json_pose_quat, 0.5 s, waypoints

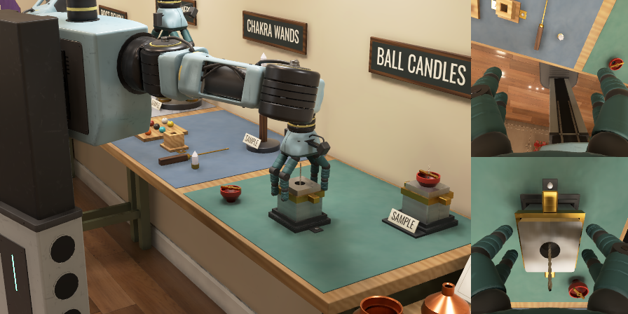R 347 -344 78, 0 0 -100, -97 26 0, 89, tips 18 -52 131, 19 52 131, -19 53 131, -19 -52 131. L 385 109 295, 0 0 -100, 0 -100 0, 112, tips 19 66 131, 19 -66 131, -19 -66 131, -19 66 131. Camera -776 -1222 643, 68 65 -33, 69 -73 -1
{"right": {"position": [0.347, -0.344, 0.078], "rotation": [0.001, -0.608, 0.794, 0.001], "gripper": 0.089, "thumb": [0.018, -0.052, 0.131], "index": [0.019, 0.052, 0.131], "middle": [-0.019, 0.053, 0.131], "ring": [-0.019, -0.052, 0.131]}, "left": {"position": [0.385, 0.109, 0.295], "rotation": [0.001, -1.000, 0.000, 0.001], "gripper": 0.112, "thumb": [0.019, 0.066, 0.131], "index": [0.019, -0.066, 0.131], "middle": [-0.019, -0.066, 0.131], "ring": [-0.019, 0.066, 0.131]}}

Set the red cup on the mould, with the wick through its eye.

{"right": {"position": [0.343, -0.315, 0.114], "rotation": [0.003, -0.547, 0.837, 0.000], "thumb": [0.018, -0.053, 0.131], "middle": [-0.019, 0.052, 0.131]}, "left": {"rotation": [0.001, -1.000, 0.000, 0.000]}}
